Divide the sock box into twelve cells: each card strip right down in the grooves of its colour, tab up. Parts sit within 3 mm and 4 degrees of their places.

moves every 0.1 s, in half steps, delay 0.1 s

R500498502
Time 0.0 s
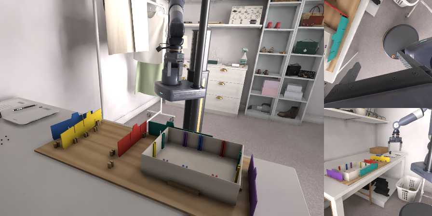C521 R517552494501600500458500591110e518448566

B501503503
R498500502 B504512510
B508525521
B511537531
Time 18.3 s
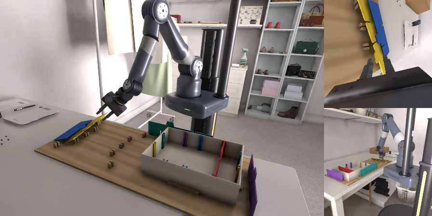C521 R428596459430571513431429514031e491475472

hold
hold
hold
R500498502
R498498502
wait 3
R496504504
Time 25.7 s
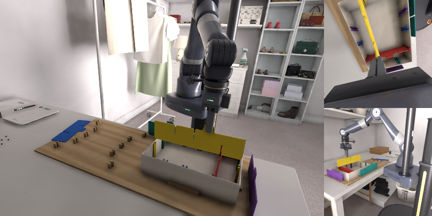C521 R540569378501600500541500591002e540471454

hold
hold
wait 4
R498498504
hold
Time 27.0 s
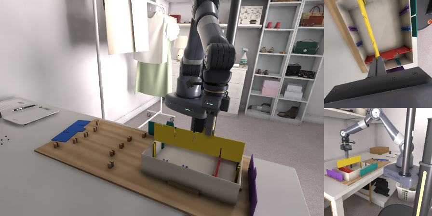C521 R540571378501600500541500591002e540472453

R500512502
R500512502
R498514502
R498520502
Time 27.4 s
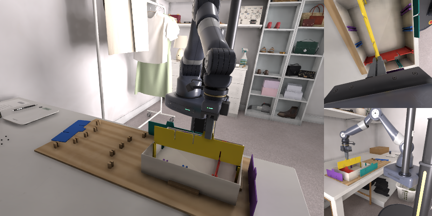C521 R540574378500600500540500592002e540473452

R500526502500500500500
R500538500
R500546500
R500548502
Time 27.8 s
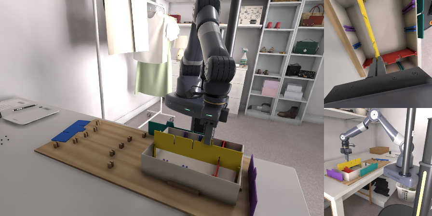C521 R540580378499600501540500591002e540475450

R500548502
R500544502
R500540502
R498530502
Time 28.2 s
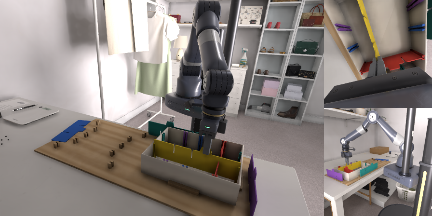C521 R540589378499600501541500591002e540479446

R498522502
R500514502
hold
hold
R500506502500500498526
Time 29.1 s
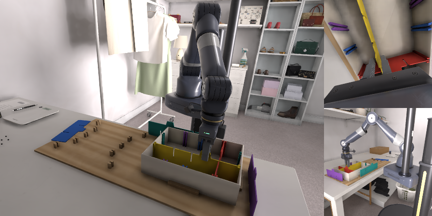C521 R540592378500600501541499591025e540482445

hold
hold
R500486502498500500526
R500472502
R498460502
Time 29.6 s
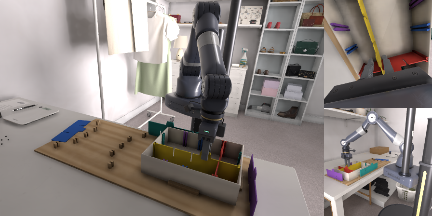C521 R540590378500600500541500591033e540481445

R492456504
R477470515500498500500
R457488526500496500500
R428498542502496500500
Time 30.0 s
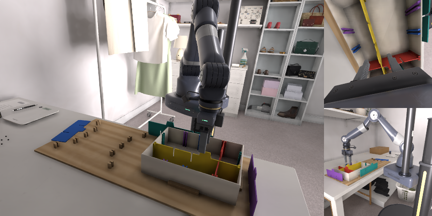C521 R536584380500600500540500592054e539476449

R405498553500494500500
R391498560500494500500
R385498564500494500500
R384500567500492500500
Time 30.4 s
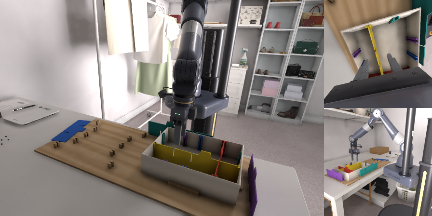C521 R515583391500600500536500593054e529471455

R386500566500492500500
R384498567500494500500
R384498569500494502500
R384498567500492502500
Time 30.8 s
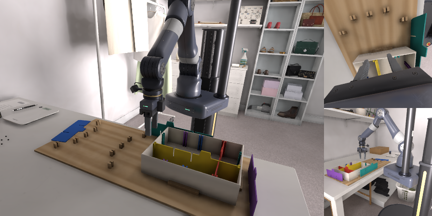C521 R490583405501600499531501595054e517468462

R384500567502492500500
R385500564502494500500
R384500567500494502500
R384498567500492502500
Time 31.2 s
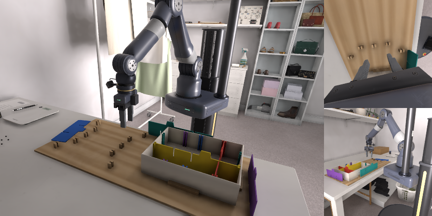C521 R465584419501600500525500597054e505469469

R386498566500492500500
R383500565500494500500
R385508564500494502500
R386522566500494502500
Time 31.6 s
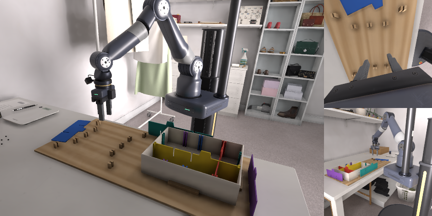C521 R439584432501600499520501598054e492472475

R389538564500494500500
R395558560500494500500
R407570553500494502500
R432566538500494502500
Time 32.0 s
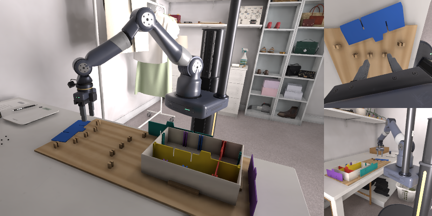C521 R416594445501600499515501599054e477484480

R459554522
R483536511
R494518504
R500504500
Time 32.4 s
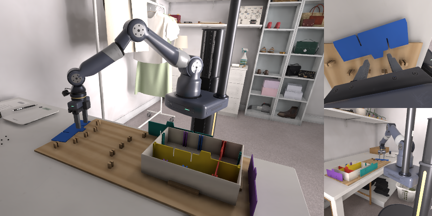C521 R408604450501600499513501599054e468495481

hold
hold
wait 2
R504498498
hold
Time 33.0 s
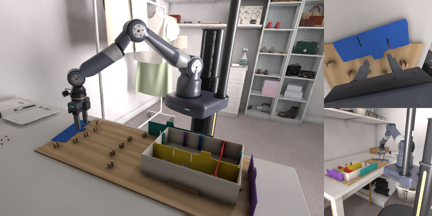C521 R408605450500600499513501599054e468495481

hold
hold
R502506502
R502512504
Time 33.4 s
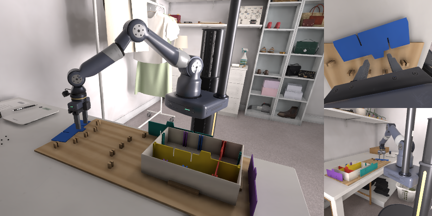C521 R408605449500600499513501599054e468495481

R500518504
R500520504
R500520502
R500514502
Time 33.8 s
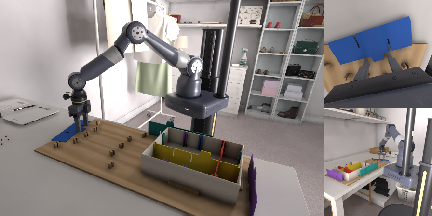C521 R408609450500600499513501599054e467498480

R500510500500500502500
R502504500
hold
hold
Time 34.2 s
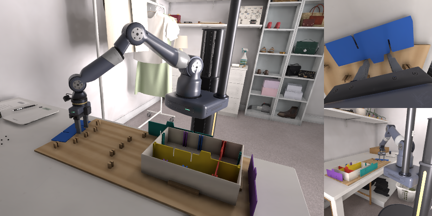C521 R408611450500600499514501599054e466499480

R502504500500500500460
R502504500500500500460
R502504502500500500460
R502504504500500500460
R502504502500500500490
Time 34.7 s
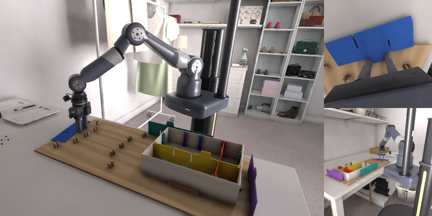C521 R408611449500600499514501599038e466499480

R502504502500500500490
R502504502500500500490
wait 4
R502500502
R502494502
R502480502
R504464500498502498500
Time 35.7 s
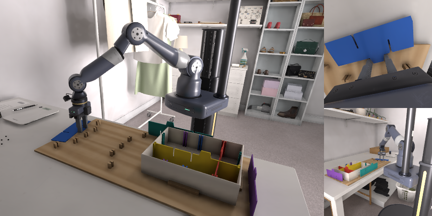C521 R408610450500600500514500599037e467499480

R512458495497502490500
R520458493497502482500
R527464488497502474500
R533472484494504468500
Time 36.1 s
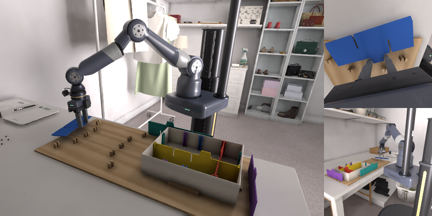C521 R411602448509600498515501599037e468495481

R537482482492504464500
R537490482492504464500
R533494484494502468500
R529496486495502474500
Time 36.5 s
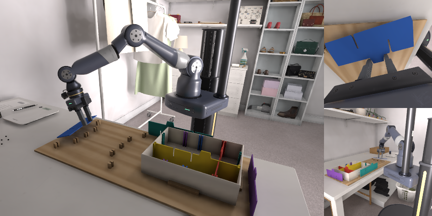C521 R418598444534594492518502598037e465501481

R520498493497502482500
R510498497497502490500
R504498500
R502498502500500500500
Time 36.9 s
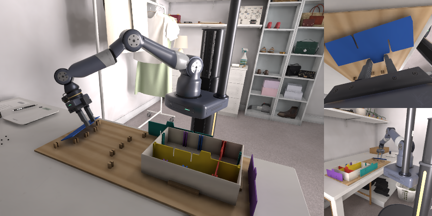C521 R421598442544589490519502598037e463506481

hold
R502500500
hold
R502502500
R500506500
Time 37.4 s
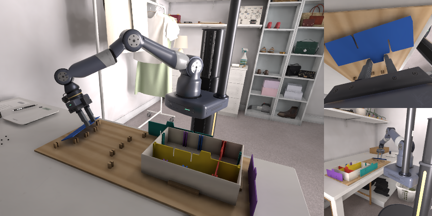C521 R422598442544589490519501598037e463506481

R500510500
R500510502502498500500
R502506502
R502504500500500500500
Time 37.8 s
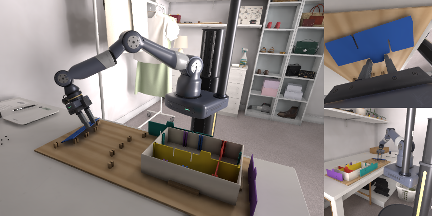C521 R422600442544589491519501598037e462508480

hold
R500500502500500500517
hold
hold
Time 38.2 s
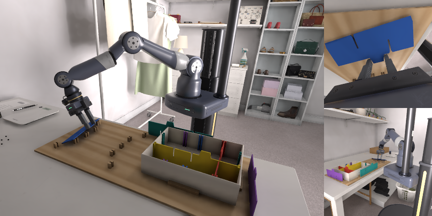C521 R422601442545589491518501598041e462508480

hold
hold
hold
R502486500
R502472500498498502500
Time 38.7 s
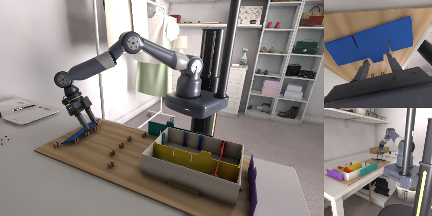C521 R422601442545589491518500598054e462508480

R502460500498494506500
R502454502497488512500
R502468502493476522500
R504488502492464533476
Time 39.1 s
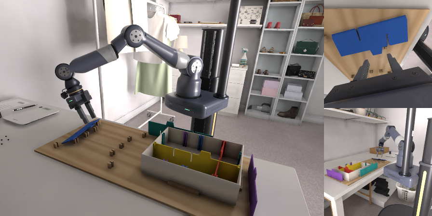C521 R422593442539592492511504599054e465501481

R504500500494456538500
R504500500498452542500
R504500500500450542500
R504498500504448542500
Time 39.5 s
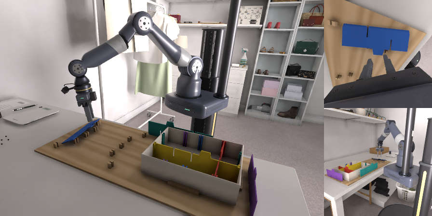C521 R422593442513599497477506597030e474488479

R502498500508448542500
R502496500512448539500
R502496502516450539500
R504496502520450539500
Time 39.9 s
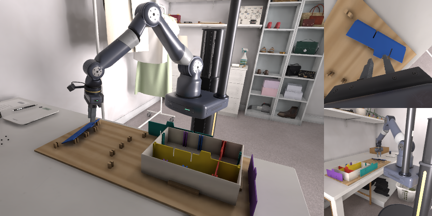C521 R423593442483598503442487581030e483479477

R504494502524452539500
R502494500528452538500
R502492500530454536500
R504492500534458534500
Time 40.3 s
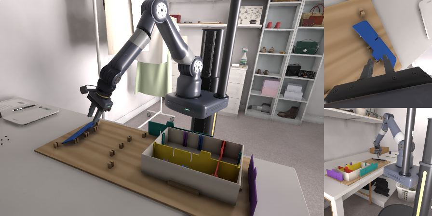C521 R424592442453588509426456550030e490475474

R504494500532464530500
R502498500528470527500
R500510500519480519500
R500524500513488511500
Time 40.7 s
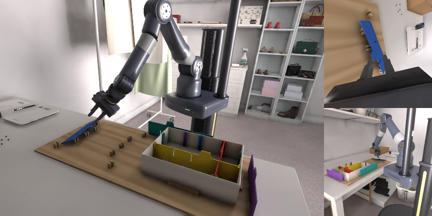C521 R424592442434574512429433519030e493476468

R500526502
R500518502
R500508502
hold
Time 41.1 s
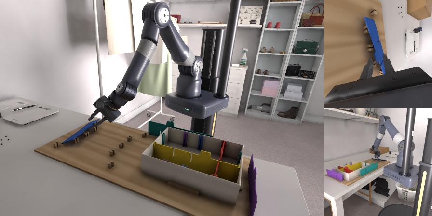C521 R424597442431571512430430514030e492480465

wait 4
R500500504
hold
hold
R500498502
hold
R498500502
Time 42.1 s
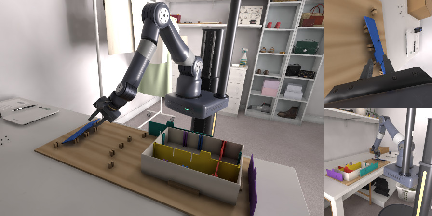C521 R424597442431571512430430514030e492480465

R492504502
R488510505
R484514505502498500500
R484514505
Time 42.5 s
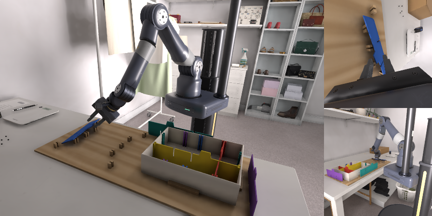C521 R422599443431572513430430514030e490482465

R486512505
R490508505
R494504502
R496500502
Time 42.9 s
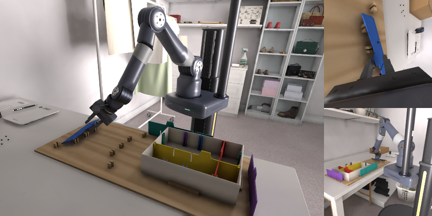C521 R420601443431571513430430513030e488484464

R498496502
R496492504
R494490504
R492488502
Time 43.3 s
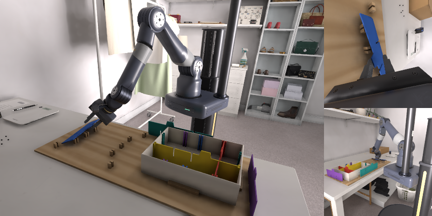C521 R419600444431571513430430513030e487484465

R490486503
R492488504
R494492504
hold
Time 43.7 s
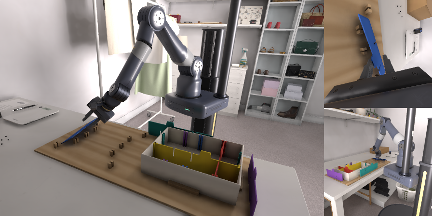C521 R417598444431571512430430513030e487483466

R498496502
R500498502500500500486
hold
hold
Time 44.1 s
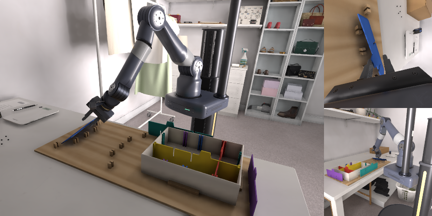C521 R416598444431571512430430513026e487483467

hold
R500498502500500500484
hold
hold
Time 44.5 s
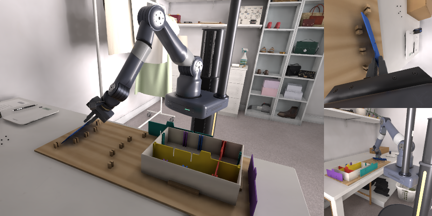C521 R416598444431571513430430513004e487483467

hold
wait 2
R500488500
R500472502498500496500
R498440502497500486500
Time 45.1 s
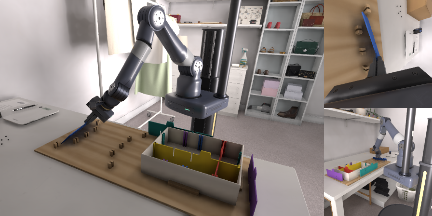C521 R416597444431571513430430513002e487482467

R496412504497502478500
R508396498494502470500
R527400486494502464500
R554424471492502462500
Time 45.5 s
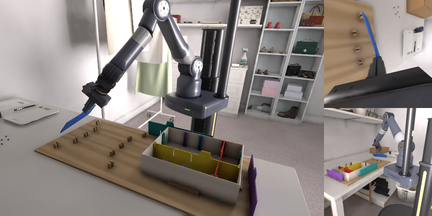C521 R416581444442581511421441516002e493471476

R578456462492504462500
R590478457492506462500
R598488455492506460500
R600496452492506462500
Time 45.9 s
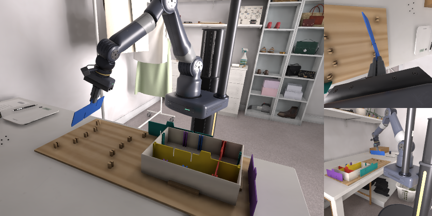C521 R431569436467594507408466521002e500464480

R602498454492506462500
R604498454492506468500
R607500452493506474500
R613502452495508482500
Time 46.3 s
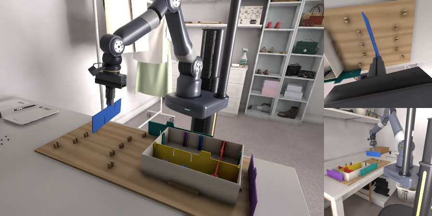C521 R452568426492600502404492526002e504463478

R617502451497508490500
R621500451500506496500
R621500451500506498500
R619500449500506500500
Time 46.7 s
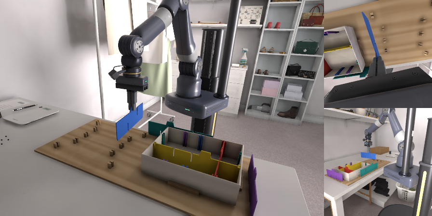C521 R477568415500600500405500531002e514461474

R619500449500506500500
R621498449500508500500
R621498449498508498500
R615500452498506498500
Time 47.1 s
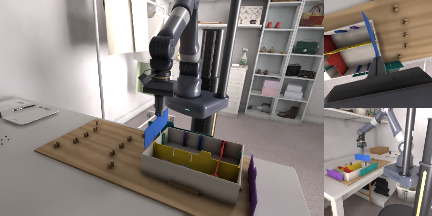C521 R503568404500600501407500536002e525461470

R612500454500506500500
R594502461500504500500
R570506470498504498500
R541512484
